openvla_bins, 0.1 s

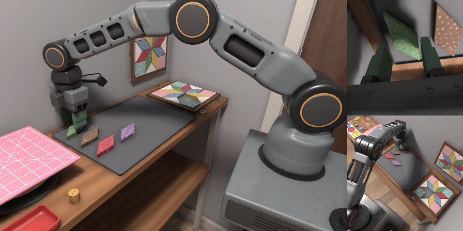R -286 12 706, -6 88 48, 84 30 -45, 45. Camera 409, 7 -88 -47

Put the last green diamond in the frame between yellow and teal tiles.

128 132 130 128 128 128 123
